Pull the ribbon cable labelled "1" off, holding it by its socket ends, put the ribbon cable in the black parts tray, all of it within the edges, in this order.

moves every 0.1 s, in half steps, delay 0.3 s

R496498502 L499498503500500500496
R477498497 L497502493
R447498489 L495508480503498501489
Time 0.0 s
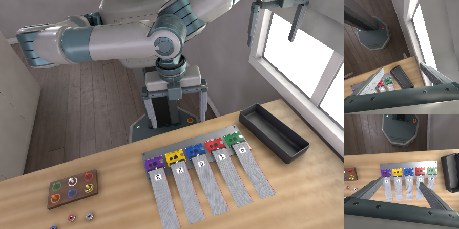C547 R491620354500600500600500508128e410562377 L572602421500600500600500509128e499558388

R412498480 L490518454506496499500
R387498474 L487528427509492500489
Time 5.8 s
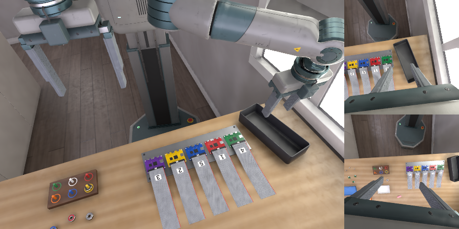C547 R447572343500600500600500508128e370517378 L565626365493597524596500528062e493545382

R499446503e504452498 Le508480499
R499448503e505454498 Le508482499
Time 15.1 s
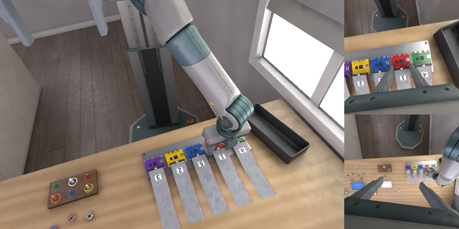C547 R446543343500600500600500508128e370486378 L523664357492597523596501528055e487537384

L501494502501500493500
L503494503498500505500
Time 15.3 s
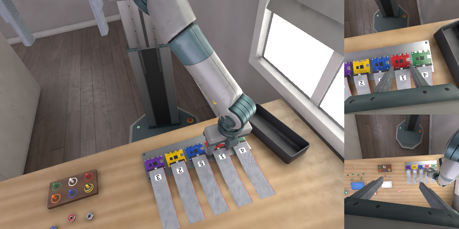C547 R447543343500600500600500508128e370486378 L523664357491597523596502528055e487537384

L503494503494500516500e546488486
L503494503494500520500
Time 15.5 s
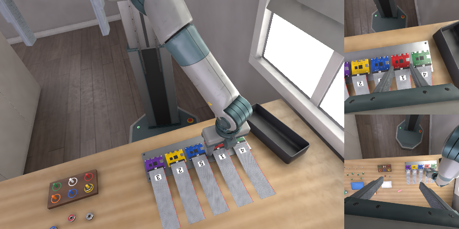C547 R447543343500600500600500508128e370486378 L523664357496597525596497528055e485537385

L499494503496500511500
L496494502502500495500
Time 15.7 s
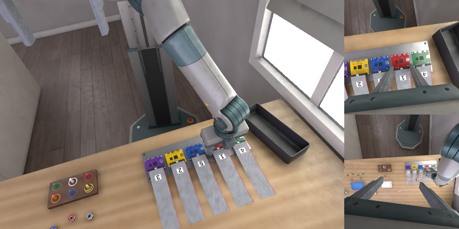C547 R447543343500600500600500508128e370486378 L523664357497597525596496528055e485537385

L496494502505500482500
L496494502506500480500
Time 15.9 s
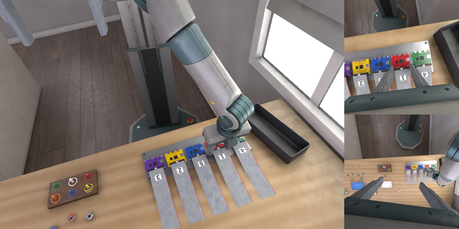C547 R446542343500600500600500508128e370486378 L523664357491597523596502528055e489535383

L501494502502500490500
L503494503498500505500
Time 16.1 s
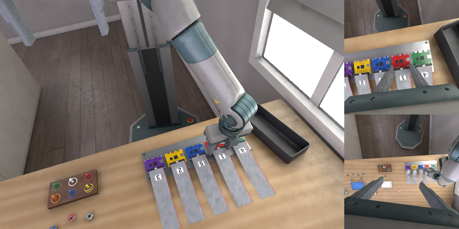C547 R447543343500600500600500508128e370486378 L523664357490597523596503528055e489535383

L503494503495500518500
L503494503494500520500
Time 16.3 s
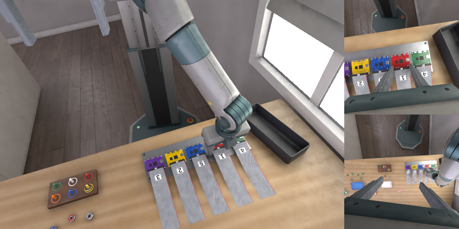C547 R447543343500600500600500508128e370486378 L523664357496597525596496528055e485536384

L502494504498500510500
L501494502500500496500
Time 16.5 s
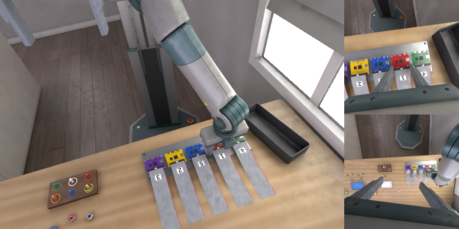C547 R447543343500600500600500508128e370486378 L523664357497597525596496528055e485536384

L499490503502500490500
L499486503
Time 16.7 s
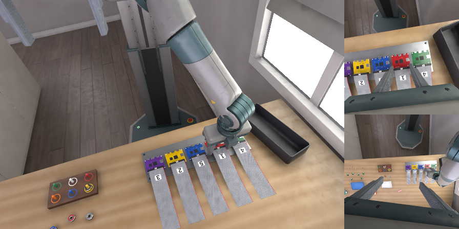C547 R447543343500600500600500508128e370486378 L523663357491597523596503528055e489535383

L499484503
L501486502
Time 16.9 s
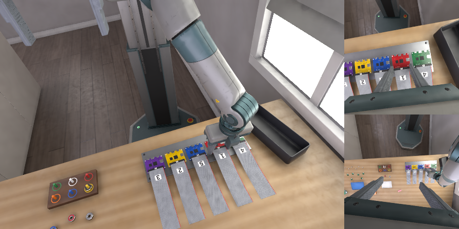C547 R447543343500600500600500508128e370486378 L523663357490597523596503528055e489534383

L501486502
L502486504
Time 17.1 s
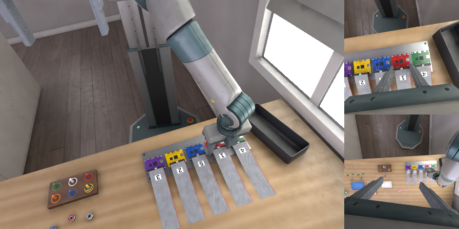C547 R447543343500600500600500508128e370486378 L523662357493597524596500528055e487534384

hold
hold
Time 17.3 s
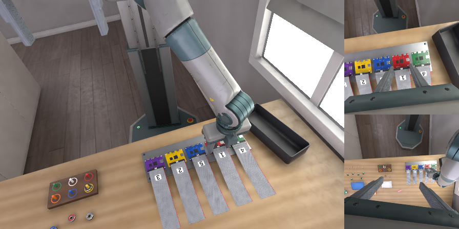C547 R447543343500600500600500508128e370486378 L522661357493597523596500528055e486533384

hold
hold
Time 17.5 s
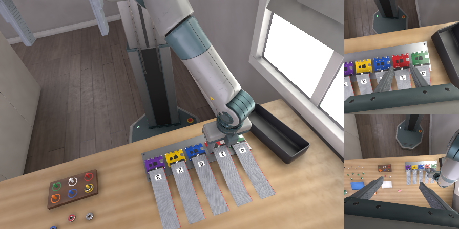C547 R447543343500600500600500508128e370486378 L523660357493597524596500528055e486532384

hold
L504474489e511490495
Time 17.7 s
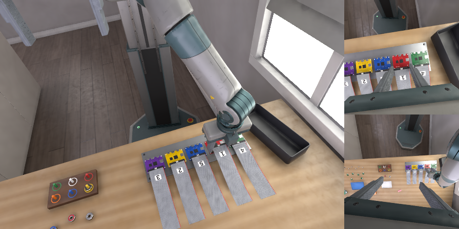C547 R447543343500600500600500508128e370486378 L523660357493597524596500528055e486532384

L508450474499500498500e507472497
L513418457497500499500
L516398447497500499500
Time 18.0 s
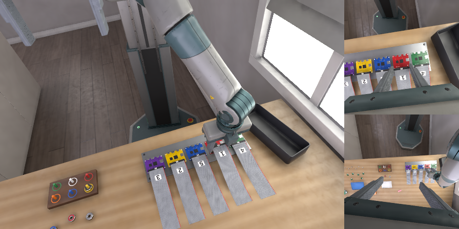C547 R447543343500600500600500508128e370486378 L523660357493597524596500528055e486532384

L518386442496500500500
L519382439
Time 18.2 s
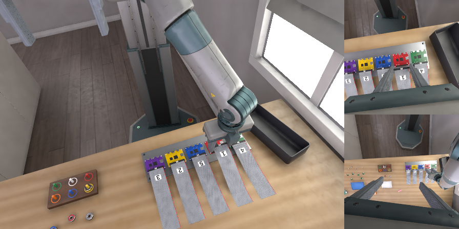C547 R447542343500600500600500508128e370487378 L523655355494597523596500528055e486530383

L519380439497500499500
L522382442497500497500e521448497
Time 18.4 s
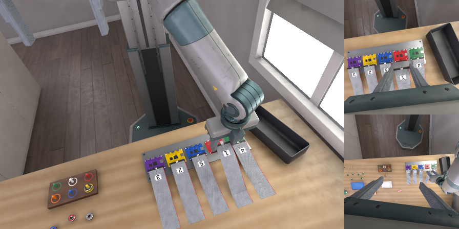C547 R447543343500600500600500508128e370486378 L525647350494597522596500528055e486525383

L537390466492496497500
L556404497489492496500
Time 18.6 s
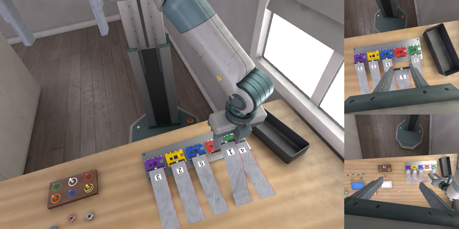C547 R447543343500600500600500508128e370486378 L526637345494598521596500528055e486520383

L573436540487488495500
L581466573487486495500
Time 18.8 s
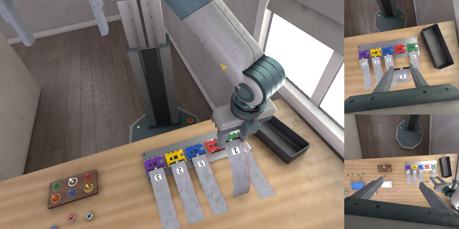C547 R447543343500600500600500508128e370486378 L528627339495598520596499528055e487515383

L586490593486486493500
L587500601486486493500e529456502
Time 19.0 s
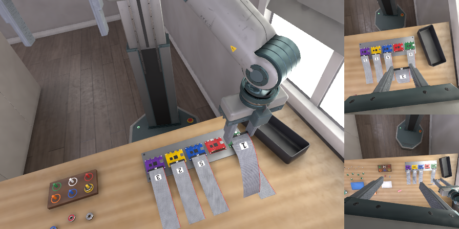C547 R447543343500600500600500508128e370486378 L533619339495598517595499531055e488509383

L588502603486486493500
L587502606486484493500
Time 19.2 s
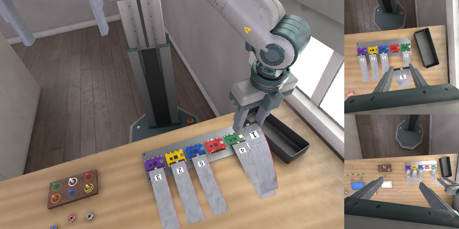C547 R447543343500600500600500508128e370486378 L540617345496599512594500535055e489503384

L587504606486484493500
L584508603486484493500
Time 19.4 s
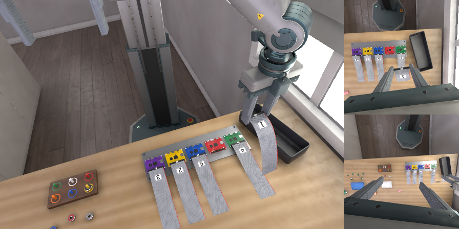C547 R447542343500600500600500508128e370486378 L547617354497600508592499539055e490499384

L574528592488486492500
L559550578491490495500e562530487
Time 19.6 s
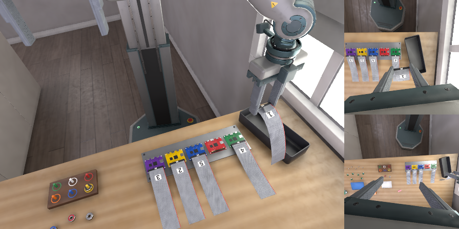C547 R447543343500600500600500508128e370486378 L554618362499600503590500543055e494494384

L534574557496494495500e531568482
L510586542499498498500e513584481
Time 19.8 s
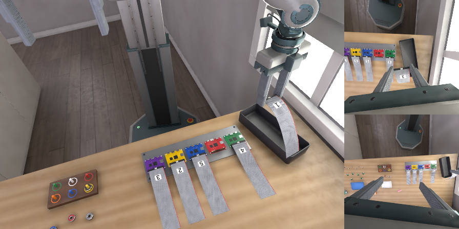C547 R447543343500600500600500508128e370486378 L561619371500600499588500547055e500491384

L490586537503500501500
L478578543505500502500e490582487
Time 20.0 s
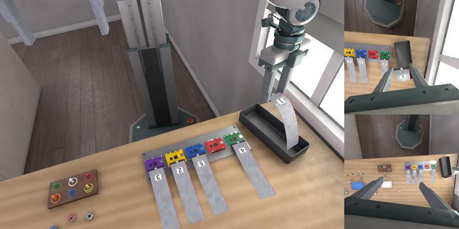C547 R447542343500600500600500508128e370486378 L566623377502600496587500549055e506492384

L473570547509500505500e478586490
L471566548511500506500e477582493
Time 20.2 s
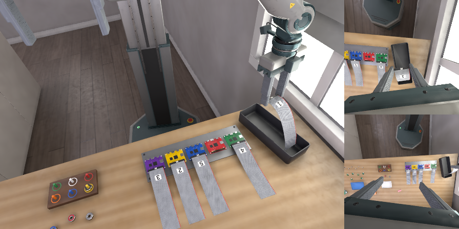C547 R447543343500600500600500508128e370486378 L567631380502600496587500550055e508499382

L478562538509500505500
L485556529509500505500
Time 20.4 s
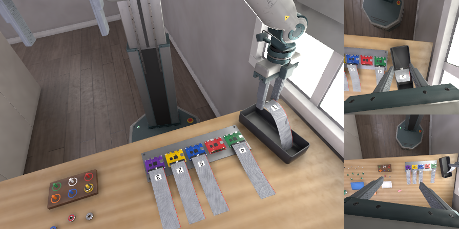C547 R447543343500600500600500508128e370486378 L565638383501600498587500550055e508505381

L493538519
hold
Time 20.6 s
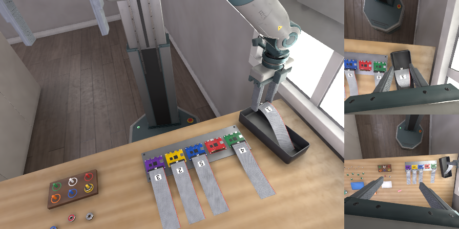C547 R447542343500600500600500508128e370486378 L563643387500600502587500550055e506512380

hold
hold
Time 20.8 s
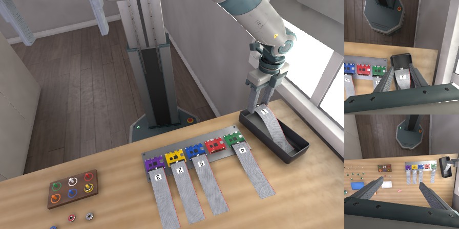C547 R447542343500600500600500508128e370486378 L561648389498600504587499550055e506517380

L497498503
hold
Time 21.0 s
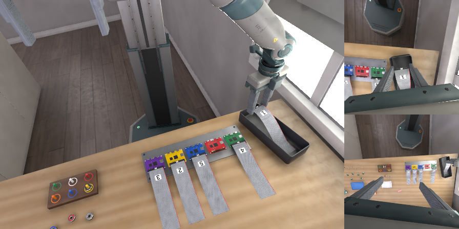C547 R447543343500600500600500508128e370486378 L561650389498600505587499550055e506519380

hold
hold
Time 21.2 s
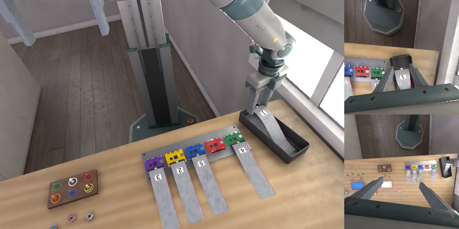C547 R447543343500600500600500508128e370486378 L561649390498600505587500550055e506519380

hold
L499498503
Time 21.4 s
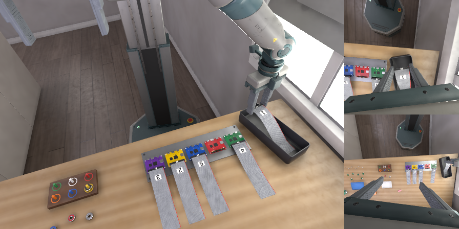C547 R447542343500600500600500508128e370486378 L561649390498600505587499550055e506519380

hold
hold
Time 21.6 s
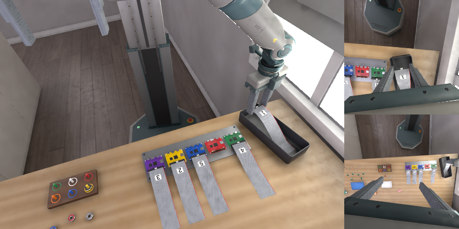C547 R447543343500600500600500508128e370486378 L561650390498600505587499550055e506519380

hold
hold
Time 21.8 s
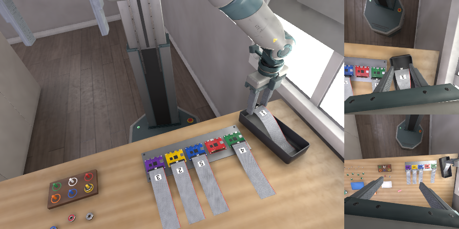C547 R447543343500600500600500508128e370486378 L561650390498600505587499550055e506519380

L494514511
L490528518
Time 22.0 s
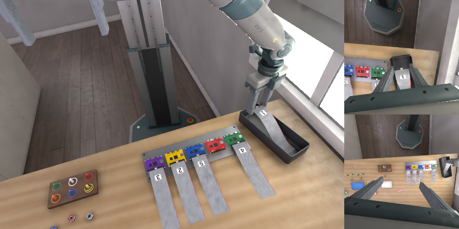C547 R447542343500600500600500508128e370486378 L561650390498600505587499550055e506519380

L491544519
L494548511
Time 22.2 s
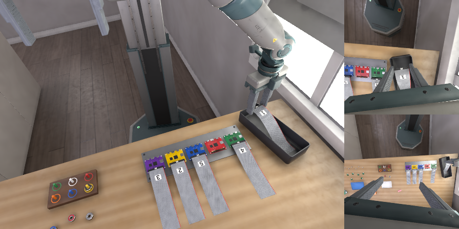C547 R447542343500600500600500508128e370486378 L561650390498600505587499550055e506519380

L498550505e499554503
L499548503e489560505
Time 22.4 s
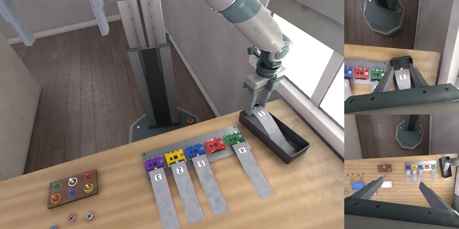C547 R447542343500600500600500508128e370486378 L560652391498600505587499550055e506521380

L499540503e485560507
L501532502
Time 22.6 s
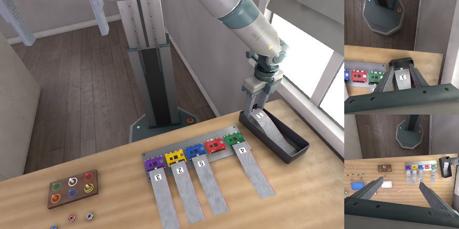C547 R447542343500600500600500508128e370486378 L560657392498600505587499550055e506524380

L501524502
L499518503
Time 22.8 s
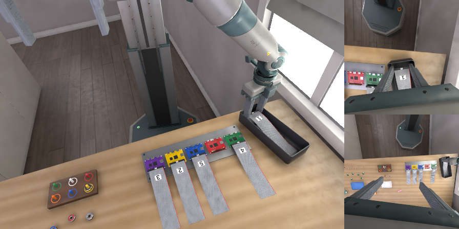C547 R447543343500600500600500508128e370486378 L560661392498600505587500550055e506529380

hold
L499504503500500500510
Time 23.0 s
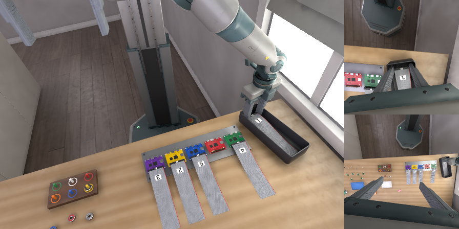C547 R447542343500600500600500508128e370486378 L560664392498600505587499550055e504533381

L499500503500500500503
hold
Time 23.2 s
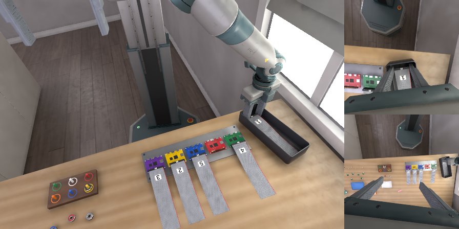C547 R447542343500600500600500508128e370486378 L560665392498600505587499550055e504535381

hold
hold
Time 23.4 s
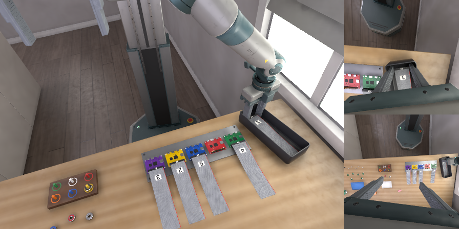C547 R447542343500600500600500508128e370486378 L560666392498600505587499550061e504536381

hold
L499484503
L499468503
L501444502
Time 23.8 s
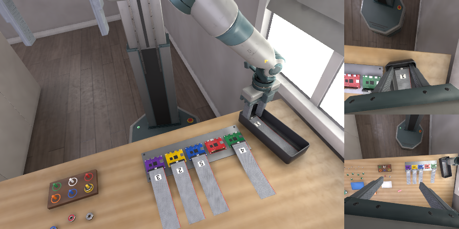C547 R447543343500600500600500508128e370486378 L560666392498600505587499550058e504536381

L500428500
L499414503
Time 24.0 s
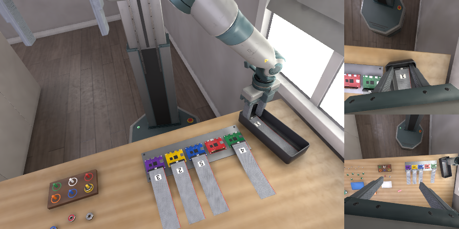C547 R447543343500600500600500508128e370486378 L560665392498600505587499550058e504535381

L499408503
L499408503
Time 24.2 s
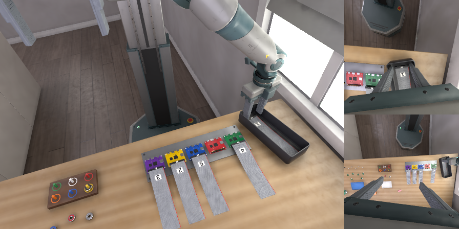C547 R447543343500600500600500508128e370486378 L560660392498600505587499550058e503532381

L499414503e490432502
L499430503e495440502
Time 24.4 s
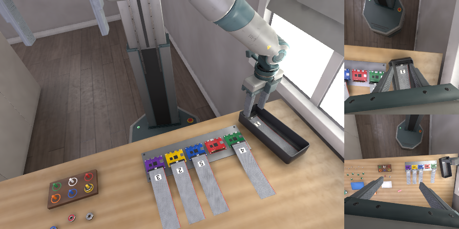C547 R447543343500600500600500508128e370486378 L560653392498600505587499550058e502527380

L499448503e499458503
L499470503e496476502
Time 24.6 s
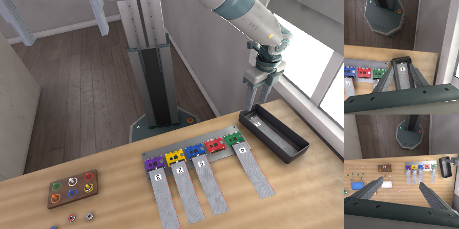C547 R447543343500600500600500508128e370486378 L560645392498600504587499550058e500521380

Le498492501
hold
